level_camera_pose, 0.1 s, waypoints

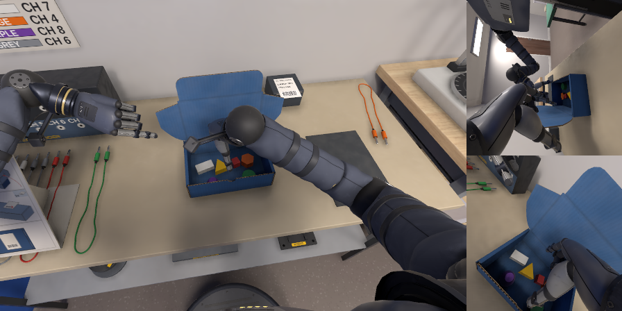R -35 501 380, 0 100 0, -41 0 91, 71, tips 15 -12 123, 15 104 124, 6 44 74, -10 40 66, -21 39 59. L -235 418 392, 54 69 48, -76 15 63, 70, tips 15 12 123, 15 -102 125, 6 -44 75, -10 -40 67, -21 -39 60. Camera 617, 0 81 59, 100 0 0
R491625345500600500459500591071t500500500i500500500m500500500r500500500l500500500 L441605348554569548424515563070t500500500i500500500m500500500r500500500l500500500

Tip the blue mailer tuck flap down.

R492621344500600500459500591060t500515502i499492501r500500499l500500499 L441605348553570548424515563065t501492501i500508500r499500501l500500499
